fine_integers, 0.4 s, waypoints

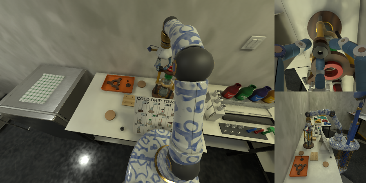R 573 80 320, 0 0 -100, 75 -66 0, 36, tips 0 -26 146, 23 13 146, -22 13 147. Base. Head 8 53. Camera 14 161 774, 59 8 -80, 14 -99 0
57341,8038,31986,28617,12931,9,3596,0,-2615,14636,2265,1322,14627,-2228,1255,14663,0,0,0,1398,9274

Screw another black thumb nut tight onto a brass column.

57293,8016,32024,20150,24080,24,3629,0,-2553,14639,2299,1335,14638,-2195,1254,14623,-2,-5,0,1394,9269
